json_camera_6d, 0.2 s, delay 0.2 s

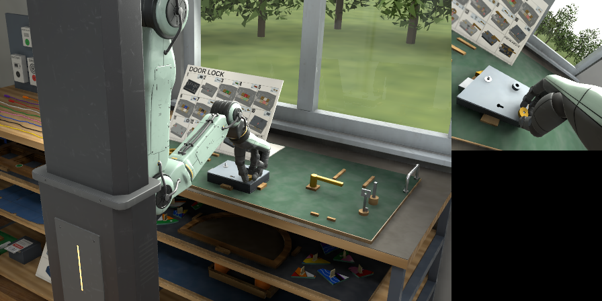R 71 76 1628, -1 93 37, 70 -26 66, 12, tips 18 40 148, 31 75 150, 7 68 148, -14 52 67. Base. Camera 735, 1 -93 -37
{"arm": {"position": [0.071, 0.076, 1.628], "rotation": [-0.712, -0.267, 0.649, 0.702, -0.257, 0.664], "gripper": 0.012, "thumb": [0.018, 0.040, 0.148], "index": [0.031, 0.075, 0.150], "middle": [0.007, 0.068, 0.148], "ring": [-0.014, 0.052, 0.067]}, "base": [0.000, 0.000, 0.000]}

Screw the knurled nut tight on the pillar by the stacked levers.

{"arm": {"position": [0.070, 0.074, 1.630], "rotation": [-0.586, -0.306, 0.750, 0.811, -0.209, 0.547], "gripper": 0.000, "thumb": [0.025, 0.064, 0.139], "index": [0.029, 0.062, 0.145], "middle": [0.007, 0.062, 0.146], "ring": [-0.014, 0.052, 0.067]}, "base": [0.000, 0.000, 0.000]}
